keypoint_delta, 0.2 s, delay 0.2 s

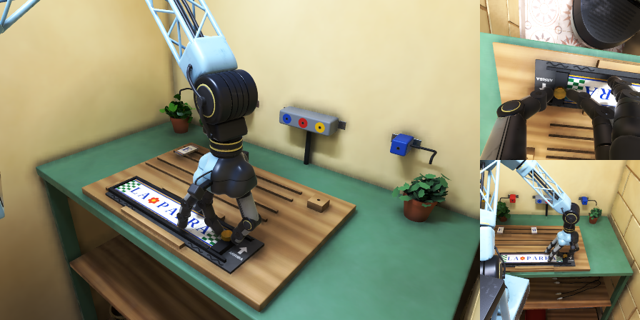R -24 446 575, 0 100 0, -82 0 58, 23, tips 0 -24 176, 30 95 176, 0 22 178, -30 106 172. Camera 1330, 0 45 89, 100 -1 0

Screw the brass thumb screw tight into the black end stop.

R500500500506500496493500505t500497500i500510495m500504500r500506496
